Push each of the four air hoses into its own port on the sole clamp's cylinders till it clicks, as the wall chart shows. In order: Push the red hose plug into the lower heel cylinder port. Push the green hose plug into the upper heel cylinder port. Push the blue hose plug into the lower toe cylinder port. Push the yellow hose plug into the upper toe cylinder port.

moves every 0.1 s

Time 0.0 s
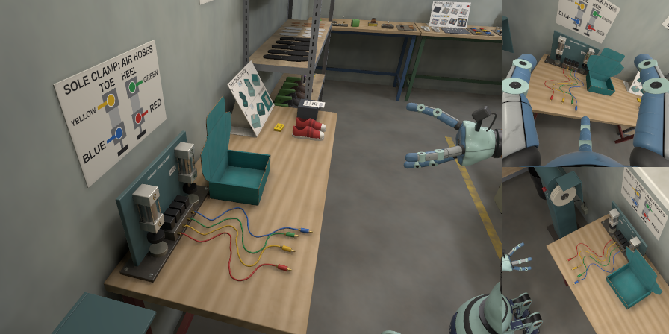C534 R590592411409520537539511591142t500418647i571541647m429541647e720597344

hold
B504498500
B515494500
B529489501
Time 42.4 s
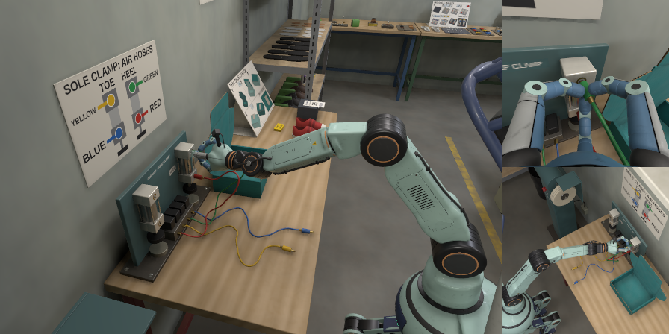C534 R456646489421518559561542568010t500490631i512506632m487507632e580598425

hold
R499501501
R498501502
R496501502
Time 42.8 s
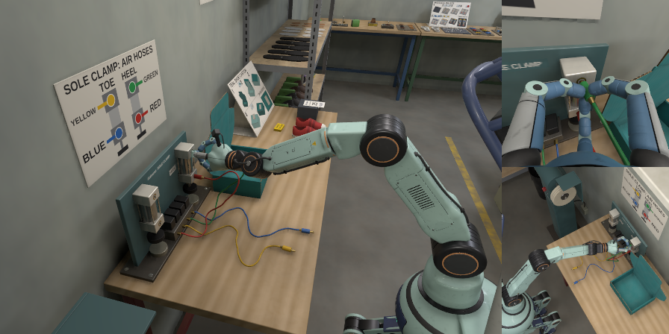C534 R456646489422518559561542568009t500491630i512507632m486507632e579598425

R495501503t500508495m517493488
R494501503
R493501503
R491501504
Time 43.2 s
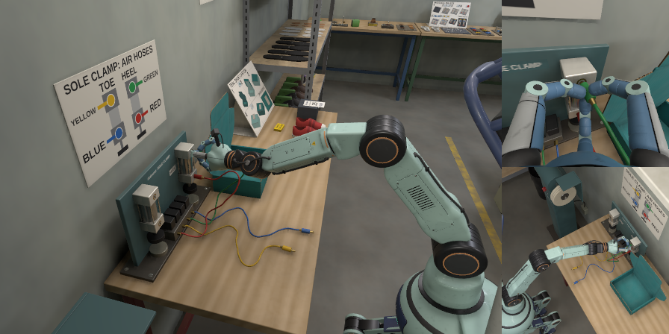C534 R456646490422519559561542567009t500492628i512507632m486507632e579599425

R490501504t500506498m518493487
R490501504t500507497m516491488
hold
hold
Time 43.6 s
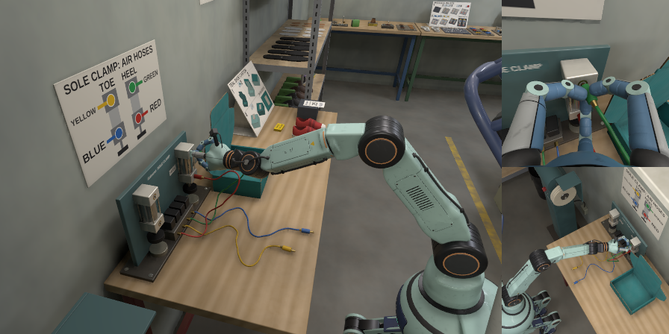C534 R455646490422519559561542567008t500494626i512508632m486508632e578599425

hold
R498502502t500504499i487492490m513492491
R502502501t500501500i495497497m505497497
R504501500t500499500i501501500m499501500
R505501500t500497500i502503500m498503500
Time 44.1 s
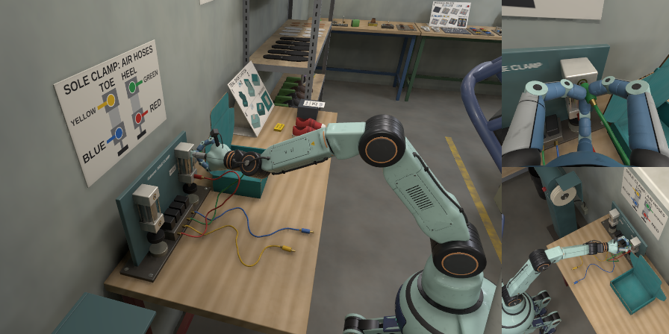C534 R456646490422518559561542567009t500492628i513507633m486507632e579598425

Rt500496500i504504500m496504500
R502500500t500489504i506504500m494505500
Rt500488504m496503500
Rt500500504i496497500m503498500
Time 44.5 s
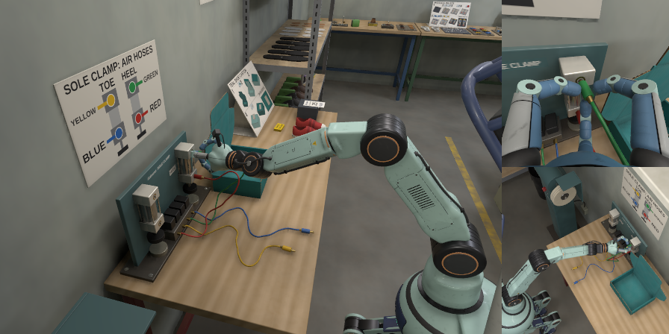C534 R457646490422519559561542567025t500482630i518511633m481512632e580598425

Rt500504502i496497500m504497500
Ri496497500
Rt500504500i495497499m504497500
Rt500504500i496497500m504498500
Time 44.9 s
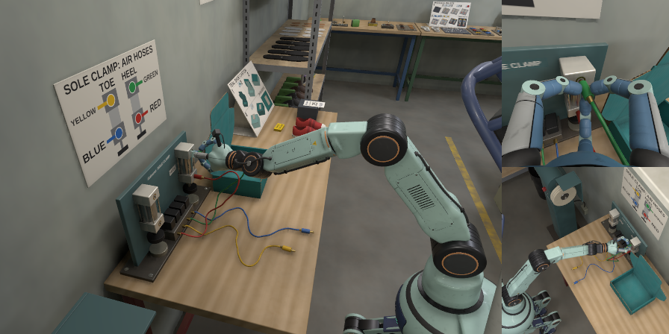C534 R457646490422519559561542567015t500486632i514508633m485509632e580598425

Ri496498500m502499500
Rt500501499i496498498m504498498
Rt500507494i489494491m511494492
Rt500512490i482490484m518490485
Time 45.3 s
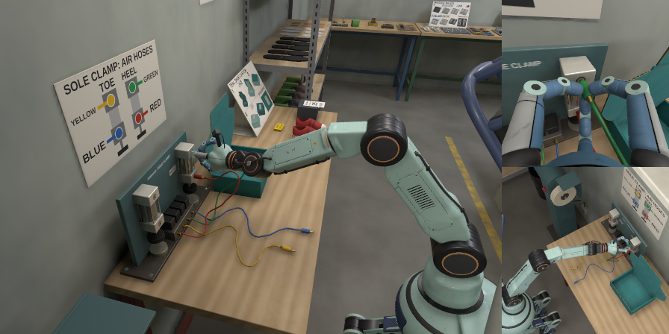C534 R457646489422518559561542567011t500488632i512506632m486508632e580598425

Rt500514489i481489483m519489484
Ri482490484
R500501501m518491486
hold
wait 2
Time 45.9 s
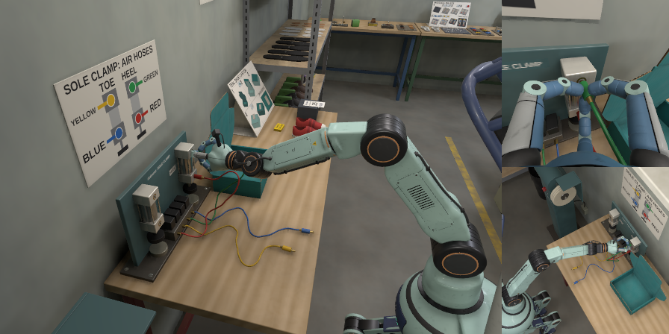C534 R456646489421518559561542568010t500488632i512506632m487507631e580598425

R499501502
R498501502
R497501502
R496501503
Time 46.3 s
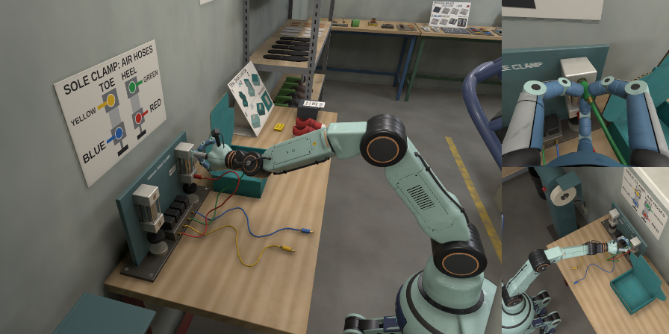C534 R456646489421518559561542568010t500489631i512506632m487507631e579598425

R495502503
R494502503
R493502504
R492502504
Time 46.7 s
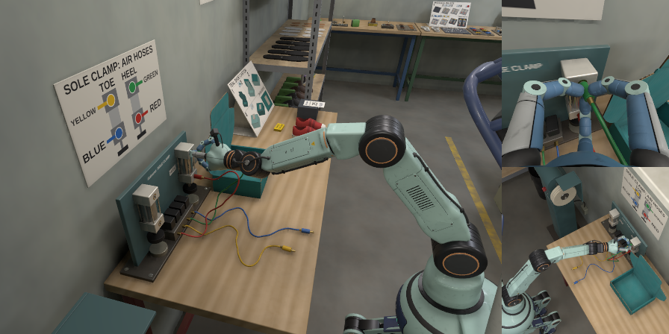C534 R455646490421518559561542568010t500489631i512506632m487507631e579599425

R491502504
R492502504
Rt500512492
R493502504
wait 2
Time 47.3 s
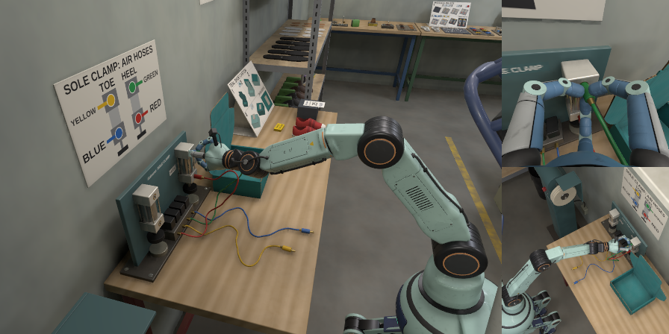C534 R454646490422518559561542568010t500489630i512507631m487508631e578600425

R497502503
R500502502
R502502502
R502502501
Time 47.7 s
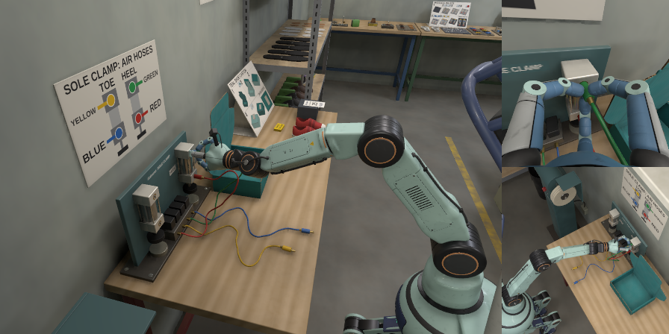C534 R455646490421518559561542568010t500489631i512506632m487507631e578599425

R502502501
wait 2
Rt500507495i490495493m510495493
R501502502t500500499i499500500m501500500
Rt500498500i502501500m498501500
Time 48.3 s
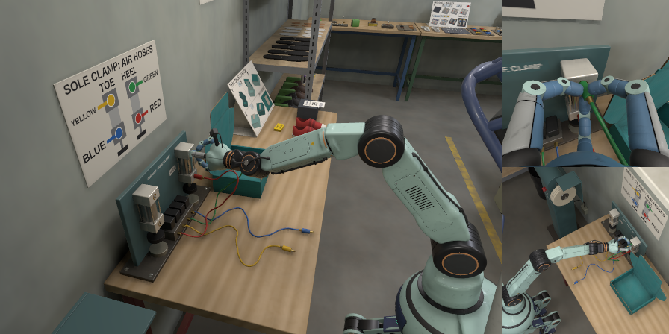C534 R455646490421518559561542568012t500487632i513505632m486506632e579599425

R500501501t500496500i504503500m497502500
Rt500490500i508506500m492506500
Rt500489501i508506500
Rt500493501i505504501m496503501
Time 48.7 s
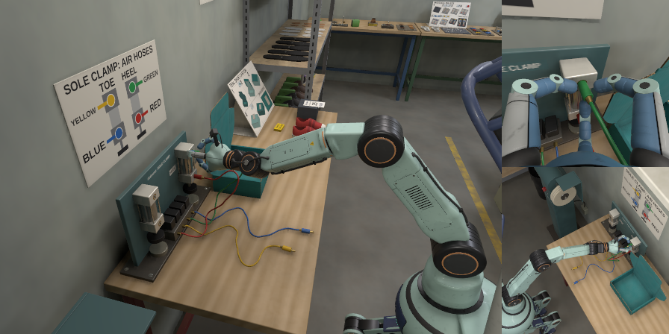C534 R455646490422519559561542567030t500477632i520511632m479511632e578599425

hold
R501500500
R502500499i499500500m501500500
R504498497i500500499m500501500
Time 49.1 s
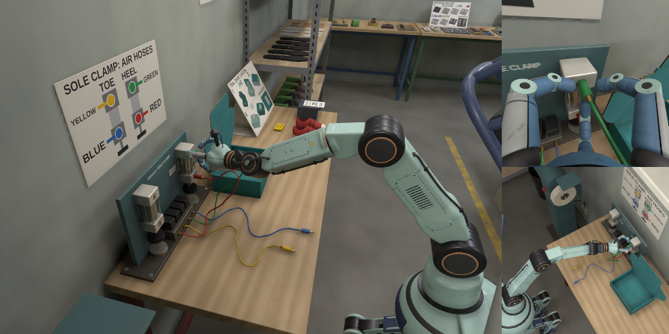C534 R455646490422519559561542567032t500476633i521512633m479512633e579599425

R506497493
R508496488t500499500i501501500m499501500
R508493483
R508489481
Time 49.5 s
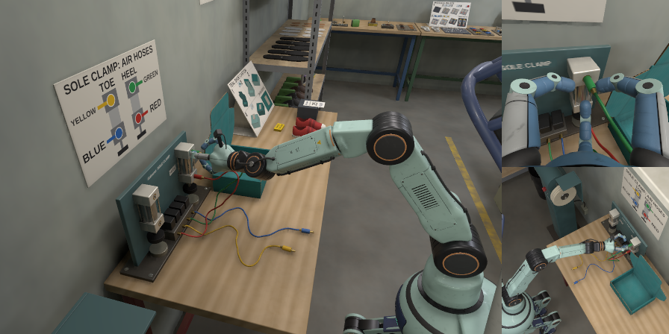C534 R459643484422518559561542568033t500475633i521512632m479513633e582595422

R508483482
R507476488497502501500
R506469499494506504500
R507465509489511509500
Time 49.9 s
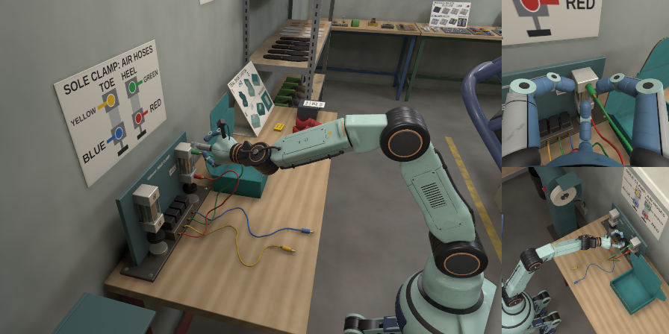C534 R462632481425519563563549561034t500475633i521513633m478513633e587591419

R511464515484516514500
R515469516482519517500
R518478516482521518500
R519489515482521518500
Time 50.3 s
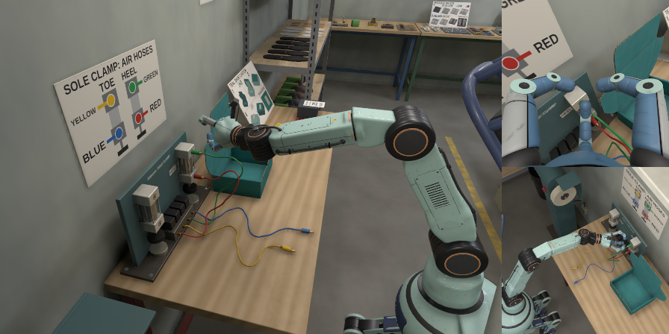C534 R469620488440520577559577526034t500475633i521513633m478513633e589590418

R521495514482522518500
R524500512483523518500
R526504511484524518500
R527509509485524517500
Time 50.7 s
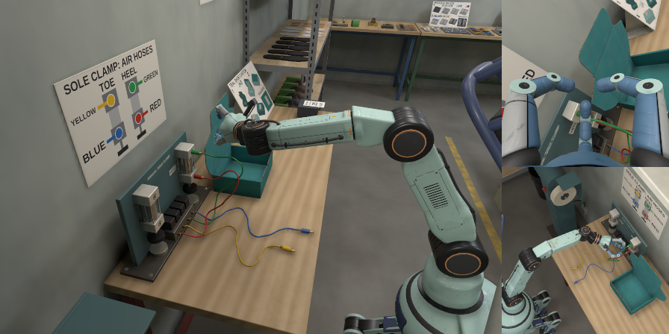C534 R479621493458526587541591492034t500475633i522513633m478513633e588590417

R529513508485525517500
R530516506486525516500
R531519504487526516500
R532522501487527516500
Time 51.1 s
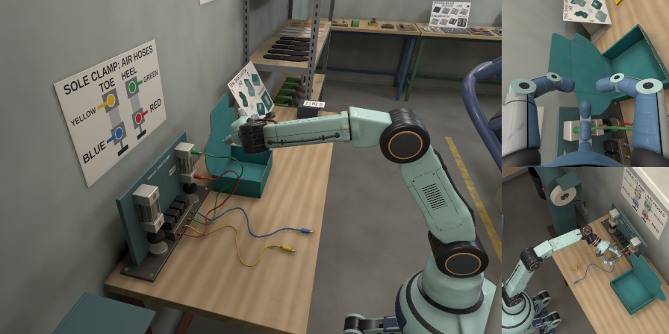C534 R494629495487540591503592460034t500475633i522513633m478513633e587591418

R532525498487528515500
R533528496488528514500
R534530494489529513500
R533532491489530512500
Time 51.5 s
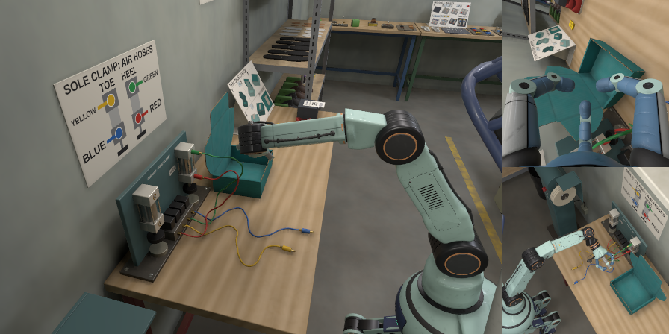C534 R510641492513556582465580451034t500475633i522513633m478513633e585593419

R531533488489530511500
R531534486490530510500
R531534483490532509500
R529534481490532508500
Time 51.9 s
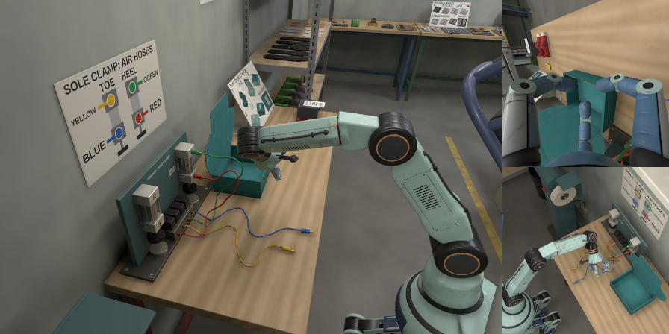C534 R523656484537570561434566464034t500475633i522513633m478513633e582595421

R526533479490532506500
R524532477490532505500
R522532475490532503500
R520532473490533501500
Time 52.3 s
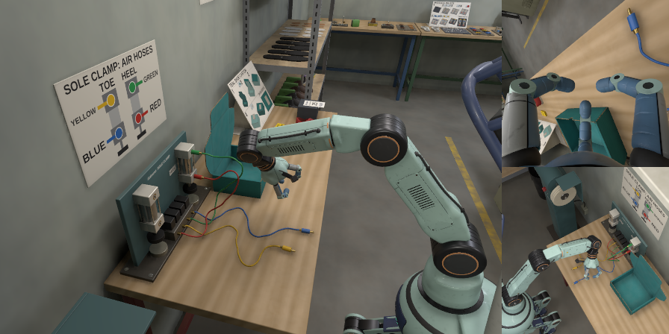C534 R534671472553580528419557491034t500475633i522513633m478513633e580598424

R517532472490533500500
R513534474490531499500
R510538475490528497500
R506537481492522497500
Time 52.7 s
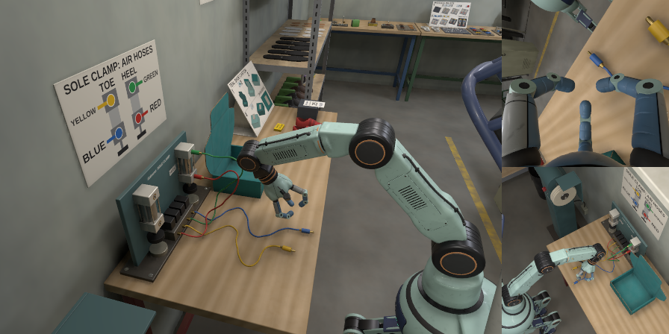C534 R539684461559580496421559515034t500475633i522513633m478513633e576603430

R503531488494514497500
R502521494496508498500
R501509498
hold
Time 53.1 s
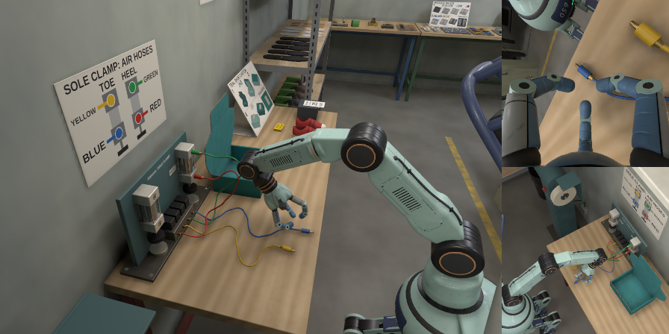C534 R539693457560578482425563522034t500475633i522513633m478513633e572608433

hold
R507506498500499501500t500501500i499499500m501499500
R514511495500497501500t500503499i497498499m503498499
R517512494500497501500t500503500i497498500m503498500
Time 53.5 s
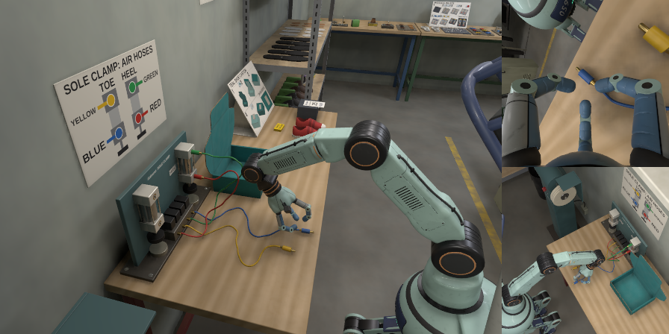C534 R543696456560579484424562521030t500477632i520512632m480512632e574606432

R516511494500497501500t500502499i498499499m502499499
R511511496t500499500i500500501m500500501
R507511498t500501500i497498499m503498499
R503510499t500499500i500500501m500500501
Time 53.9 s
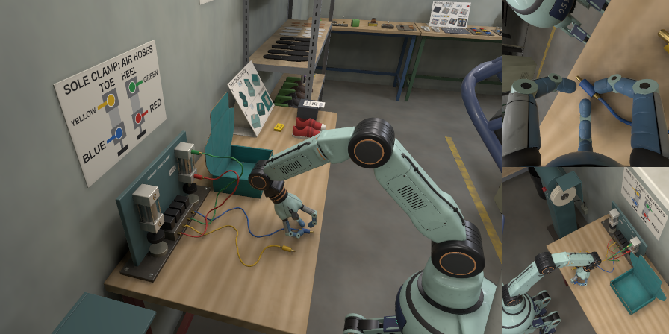C534 R548700454560579485423561519028t500477632i519511632m481511632e576604431

R502508499t500502500i497498499m503498499
R501505500t500500501i501501500m499501500
R500503500t500505500i496498500m504498500
hold
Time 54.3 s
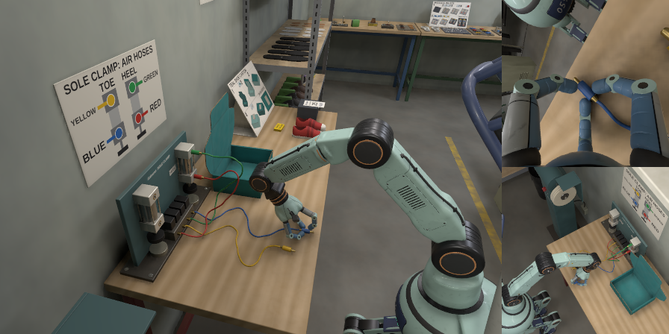C534 R548702454559579485423561519022t500480632i517508632m483509632e575604431

R500503500t500505500
Rt500504500i496499500m504498500
R501503500t500504500i496499500m504498500
R501503500t500504500i496499500m504499500
Rt500500499i498501499m502500499
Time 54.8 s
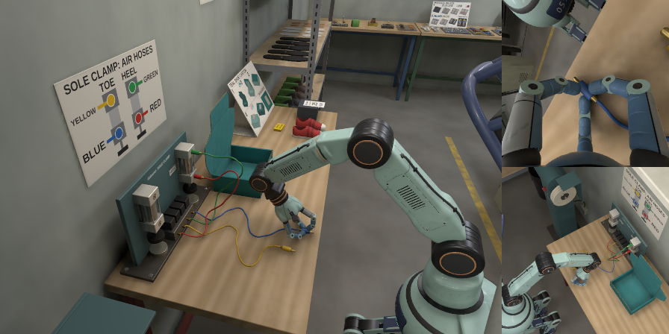C534 R548702454559579485423561519014t500485632i514506633m487507633e575604431

Rt500502498i496499497m504499497
hold
Ri496500498
hold
R501501500
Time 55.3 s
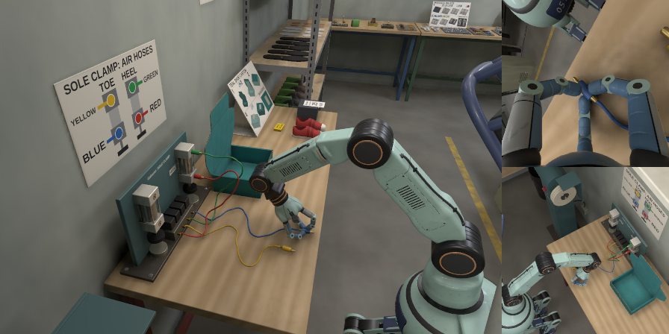C534 R548703454559579485423561519013t500486631i514506632m487506632e575604431

hold
R500498500t500500501
R500495500
R500492500i495499498
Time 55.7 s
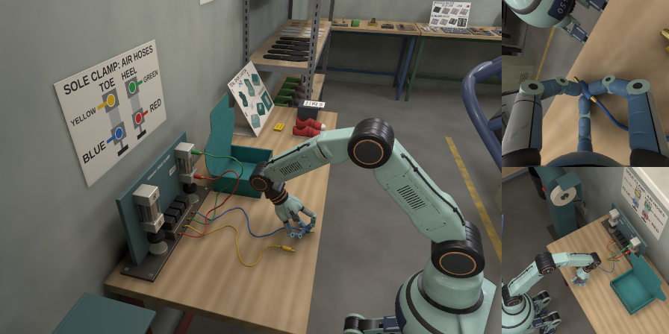C534 R548701454559579485423561519013t500486631i514506632m487506632e576604431

R500490500i495499497
R500489500
R500490500
R500494500
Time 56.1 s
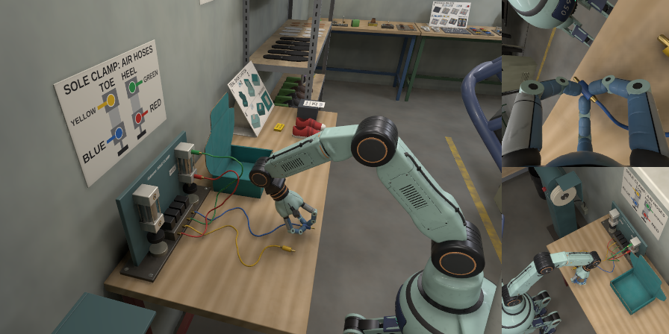C534 R548697454559579485423561519013t500486631i514506632m487506632e577602430

hold
hold
hold
R497486496500503501500t500502499i493498495m507498496
R493471491501507502500t500503498i491497494m509497494
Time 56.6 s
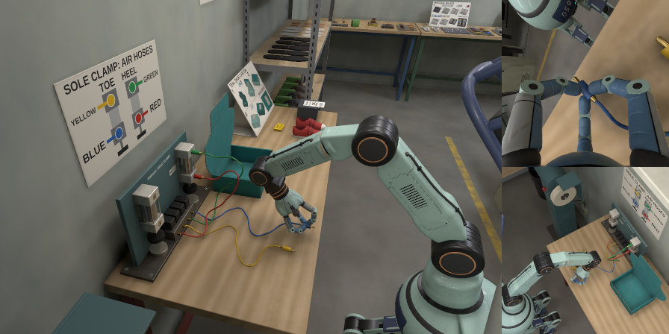C534 R547694453559579484423561521013t500486631i514506632m487506632e578601430

R486461483501512504500
R479458475501517505500
R473463469501523506500t500502500i490497493
R468471464500527507500
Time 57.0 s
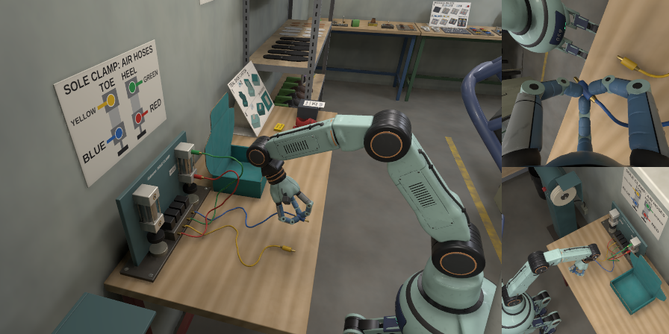C534 R538678443547584473427555541012t500488630i514506632m487506632e583596426

R464479462498530506500m510498494
R462484464497532505500t500501500
R461488466497532504500
R461489468496532503500
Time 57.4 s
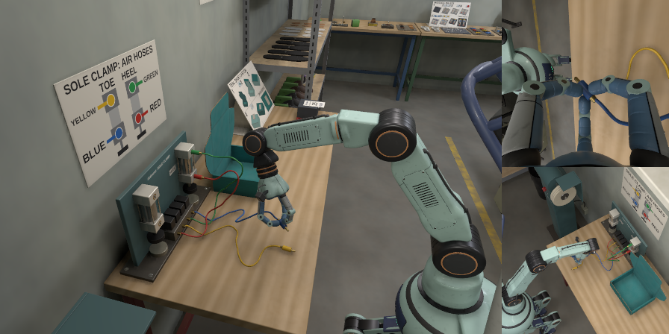C534 R521670427525586455448551568011t500488630i514506632m487506632e584594424

R460490471494533502500
R461490474493533501500i489497493
R461489477492532499500t500500501
R462488480491531498500
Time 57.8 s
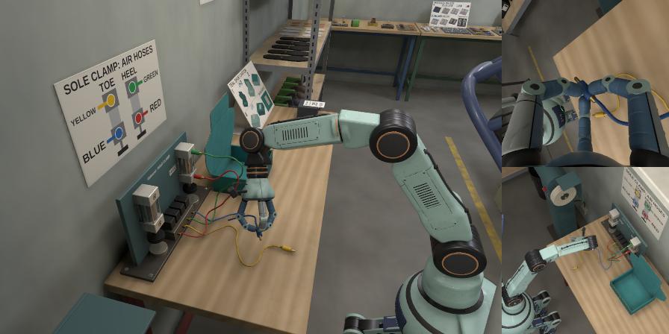C534 R504664415500581441485558580011t500488631i514505632m487506632e584594423

R463489484489531498500i489498493
R464489487488531498500
R465488490488530496500
R465487493487530495500
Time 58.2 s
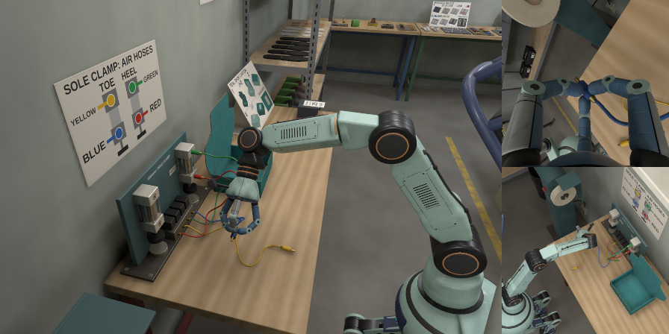C534 R487659408476571434522570568011t500488631i514506632m487506632e583595422

R466488496486529495500
R467488499484529495500m511499493
R469489502483528494500
R471490504483527493500
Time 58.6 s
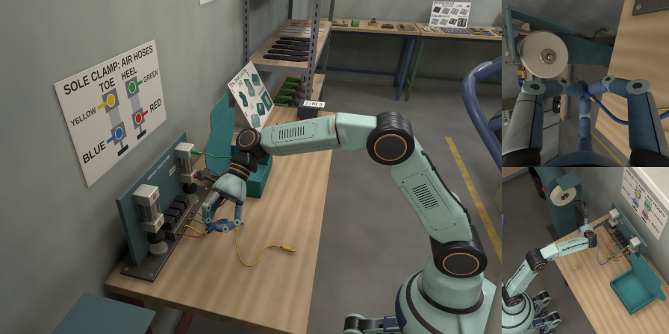C534 R473653408454559434551579535011t500488631i514505632m487506632e582595422

R472491506482527493500
R473492509481526494500
R475495511480525493500i489499493
R477498513480524493500
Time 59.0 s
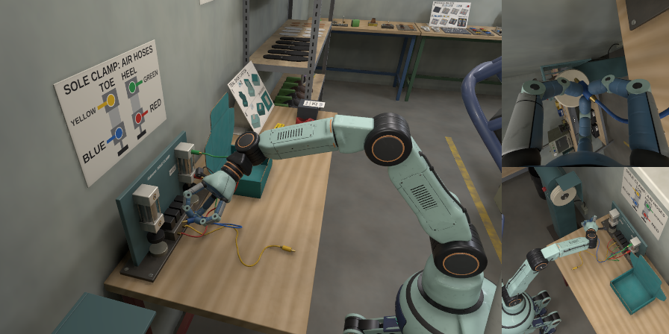C534 R461649411436547440565576490012t500488631i514505632m487507632e581596423

R478502515479524493500
R480507517479523493500
R482516518478522493500t500500501i488499493
R483524518478521494500m510497494
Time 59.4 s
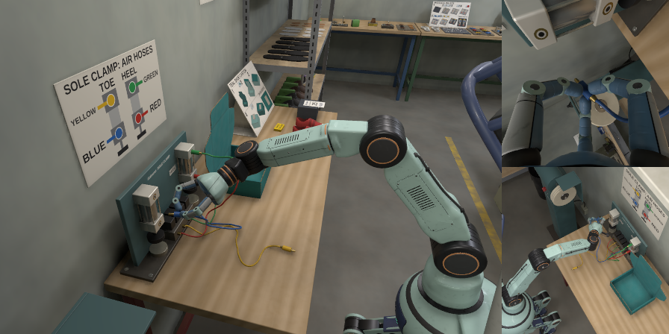C534 R452651419422537450561558447012t500488631i514505632m487507632e578599424

R486535517480519494500
R490540514484514496500
R494538510489510497500
R496530506493506498500i488500492
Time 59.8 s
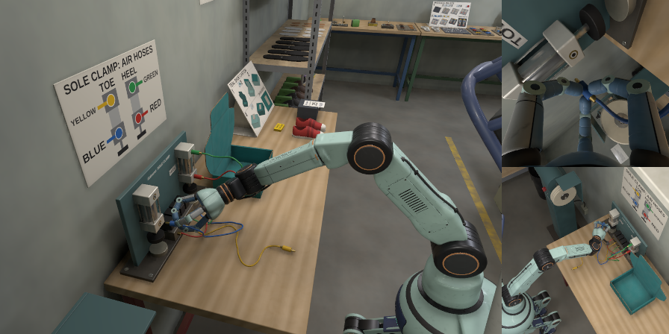C534 R447667425414532460550537422012t500487632i514505632m487507632e573605426

R498515502497503499500
R500505501
hold
hold
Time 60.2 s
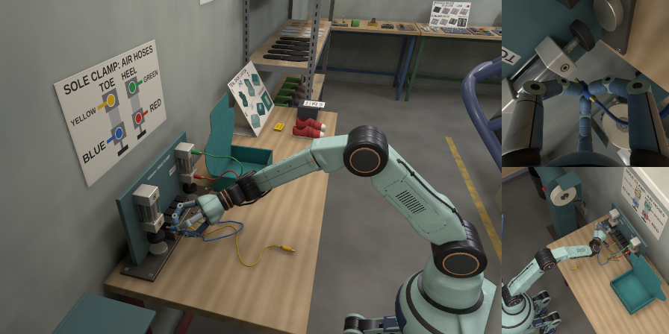C534 R446671426413531461548535420012t500487632i514505632m487507632e571606426

R496500503
R492499506
R491499507
R492499507
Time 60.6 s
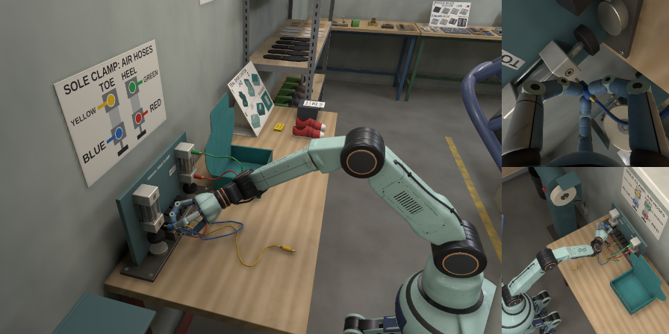C534 R444671428413532461549535420012t500487632i514505632m487507632e570608427

R493499505
R494500502
R496500501
R497499501i488500493
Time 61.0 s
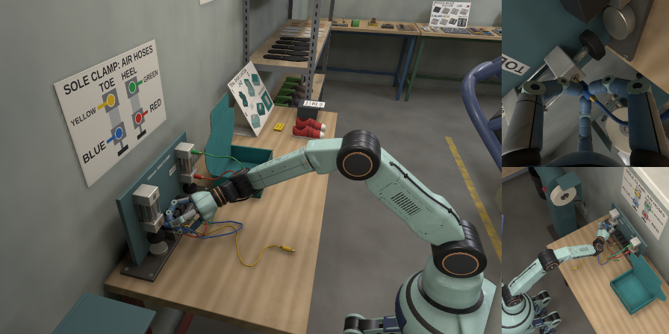C534 R441671429413532461549535420012t500487632i514505632m487507632e568611428

R497499501500502500500
R497500500500504500500
R497499499500508501500
R497498498500512502500i488500493
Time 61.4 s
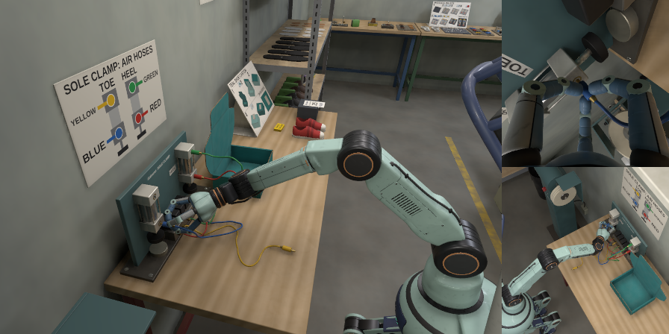C534 R440671430411531467543535417012t500487632i514506632m487507632e568610426

R497498498500513503500t500503496i491497495m508495494
R497500499500513504500
R497500500501512505500
R498500500502510506500
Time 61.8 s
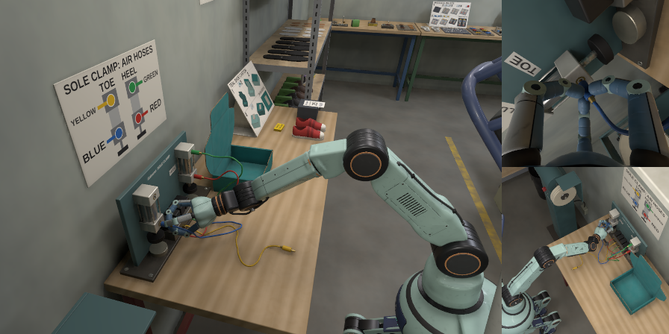C534 R439670430405527482527537411010t500490629i513506631m487506631e570607422

R498500500501506504500t500500501
hold
Rm509498496
hold
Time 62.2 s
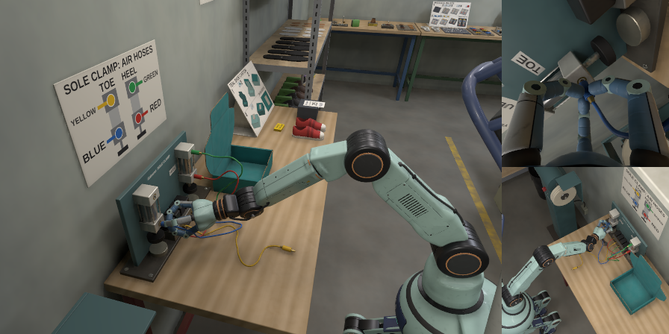C534 R439670430403523490519539410010t500490630i514506631m487505631e570606421

Rt500502499i489496493m510497494
R498500501t500506496i484493489m515494489
Rt500506495i483493487m516493488
R497500501
R496500501501501501500m517493488
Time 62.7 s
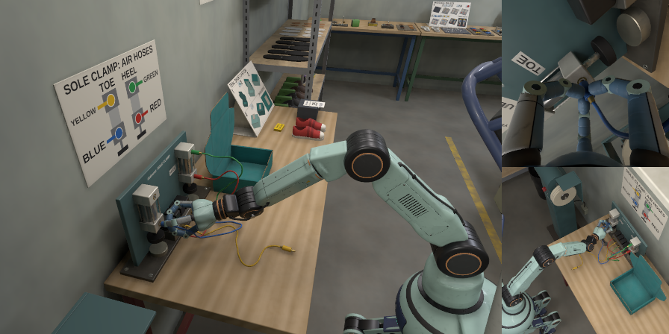C534 R439670430403523490519539410010t500490629i514506631m487505631e569607421

R495500501t500505497
R494500502500501501500i483492487
R493500502
R492500502
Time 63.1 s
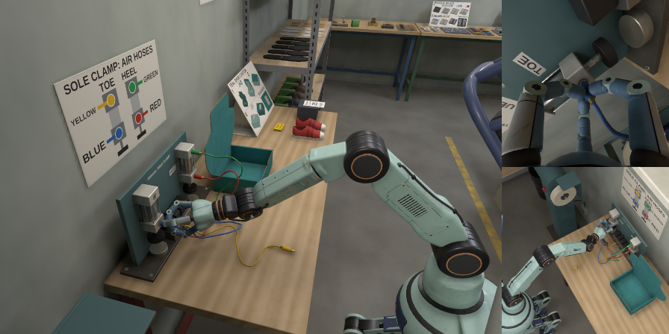C534 R438670430403522491517540410009t500491628i513507631m487505631e569607420

R491500502
R490500502t500504499
hold
hold
